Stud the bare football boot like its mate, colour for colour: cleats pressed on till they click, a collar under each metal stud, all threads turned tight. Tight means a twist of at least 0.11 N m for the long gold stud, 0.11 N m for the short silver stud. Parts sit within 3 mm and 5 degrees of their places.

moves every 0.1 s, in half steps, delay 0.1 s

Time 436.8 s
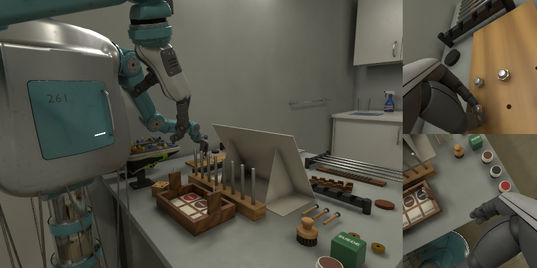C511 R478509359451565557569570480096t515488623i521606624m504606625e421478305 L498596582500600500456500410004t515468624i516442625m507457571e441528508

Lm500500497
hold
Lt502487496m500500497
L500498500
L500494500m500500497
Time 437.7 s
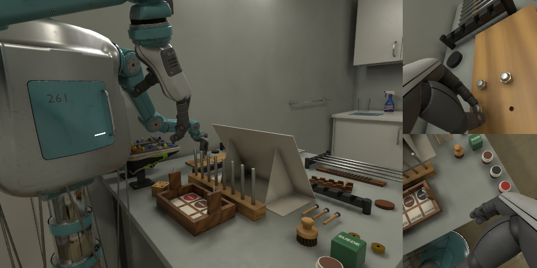C511 R478509359451565557569570480096t515488623i521606624m504606625e421478305 L498593582500600500456500410004t516468624i516442625m507456564e440529508

L497436486500496500500
L498416474500492500500
L497402464500486500500
L497396460500482500500
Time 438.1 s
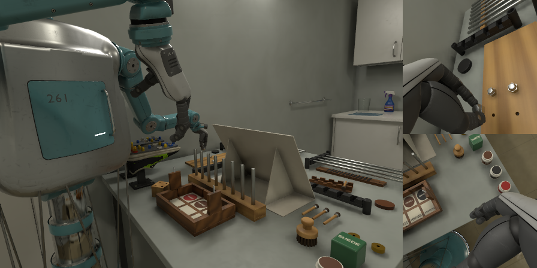C511 R478508359451565557569570480096t515488623i521606624m504606625e421478305 L498579578500600500459500409004t516468624i516442625m507455563e434530507

L497394458500482500500
L496394456500482500500
L497396458500482500500
L497402460500482500500
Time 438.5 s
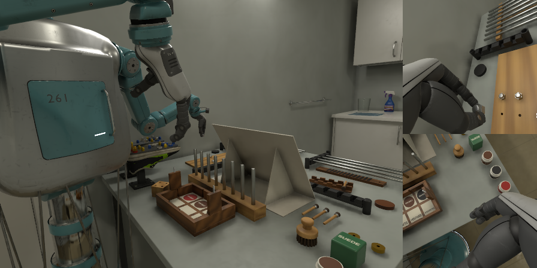C511 R478508359451565557569570480096t515488623i521606624m504606625e421478305 L497556569501600501472501404004t516468624i516442625m507455563e433532505

L497420462500486500500
L497442466
L500464474
hold
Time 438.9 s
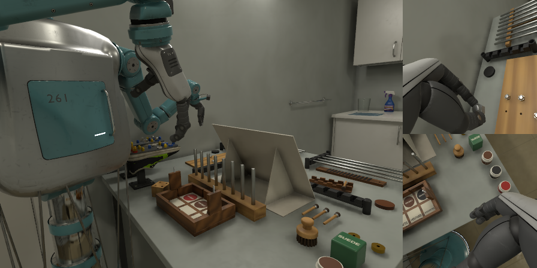C511 R478509359451565557569570480096t515488623i521606624m504606625e421478305 L496541562501600502479502402004t516468624i516442625m507455562e436531505

hold
hold
hold
B500499500
B501493503
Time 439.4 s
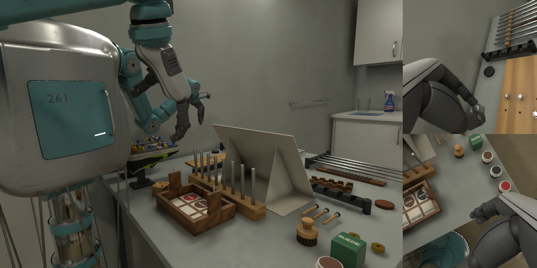C511 R478508359451565557569570480096t515488623i521606624m504606625e421478305 L496540561501600501479501402004t516468624i516442625m507455563e436531506

B502482507
B503469512
B504458516
B505449519
